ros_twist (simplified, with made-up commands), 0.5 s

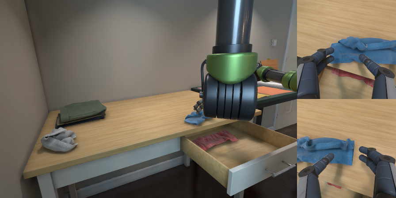R 511 -209 897, 64 20 -74, 35 -94 5, 61, tips 0 -40 145, 12 39 146, -12 39 146. L 456 -28 898, 62 20 -76, 22 -97 -7, 61, tips 0 40 145, 12 -38 147, -12 -38 147. Base. Camera -201 533 1184, 90 -36 -26, -38 -92 -5

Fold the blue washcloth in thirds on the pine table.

right_twist: {linear: {x: 0.027, y: 0.024, z: 0.019}, angular: {x: -0.08, y: 0.44, z: -0.06}}
right_gripper: {position: 0.062}
right_thumb: {thumb_x: 0.000, thumb_y: 0.000, thumb_z: 0.000}
right_index: {index_x: 0.000, index_y: 0.000, index_z: 0.000}
right_middle: {middle_x: 0.000, middle_y: 0.000, middle_z: 0.000}
left_twist: {linear: {x: 0.027, y: 0.022, z: 0.019}, angular: {x: -0.21, y: 0.37, z: 0.14}}
left_gripper: {position: 0.062}
left_thumb: {thumb_x: 0.000, thumb_y: 0.000, thumb_z: 0.000}
left_index: {index_x: 0.000, index_y: 0.000, index_z: 0.000}
left_middle: {middle_x: 0.000, middle_y: 0.000, middle_z: 0.000}
cmd_vel: {linear: {x: 0.000, y: 0.000}, angular: {z: 0.000}}
